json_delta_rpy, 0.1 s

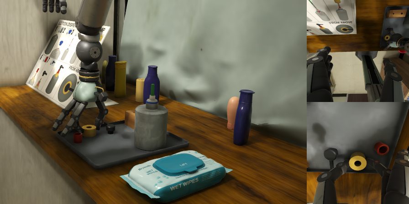R 441 -6 30, 0 1 -100, -98 -21 0, 38, tips 0 -29 145, 23 97 134, 0 27 146, -23 101 130. L 419 247 374, 0 0 -100, 0 -100 0, 126, tips 0 76 145, 23 -74 147, 0 -74 147, -23 -74 147. Base. Camera 93 -951 389, 50 83 -26, 86 -51 5

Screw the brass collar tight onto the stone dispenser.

{"right": {"position": {"x": 0.3, "y": 0.0, "z": 4.6}, "grip": 0.18, "thumb": {"thumb_x": 0.0, "thumb_y": 1.7, "thumb_z": -0.6}, "index": {"index_x": 0.0, "index_y": -2.7, "index_z": 2.1}, "middle": {"middle_x": 0.0, "middle_y": -1.4, "middle_z": -0.7}, "ring": {"ring_x": 0.0, "ring_y": -1.7, "ring_z": 1.2}}}
